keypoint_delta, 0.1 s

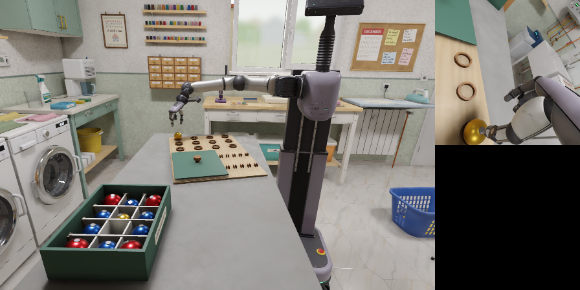R -211 328 1245, 0 100 -1, -63 -1 -78, 30, tips 12 10 105, 13 69 106, 5 36 62, -8 34 55. Base. Camera 1315, 1 34 94, 100 -2 0

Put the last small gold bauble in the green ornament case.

R500500499503500504498500497t500499500i500500500m500500500r500500499 B477497500
